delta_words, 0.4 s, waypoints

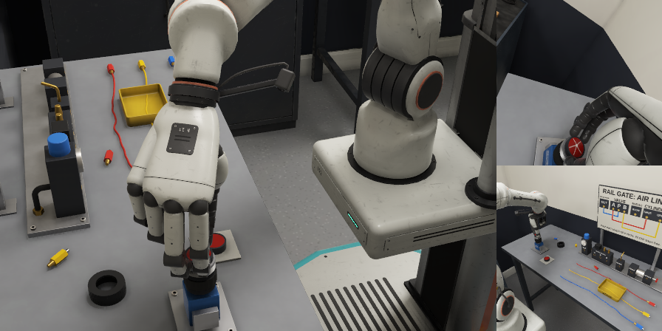R -66 657 719, 0 100 0, -21 0 -98, 32, tips 22 41 176, 34 94 178, 9 94 177, -14 57 90, -30 56 82. Camera 786, 0 59 81, 100 0 0

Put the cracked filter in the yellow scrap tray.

R left 1 up 18 away 6 ccw 1 close 16t500509498i499496499m500497500r500501498l500501499
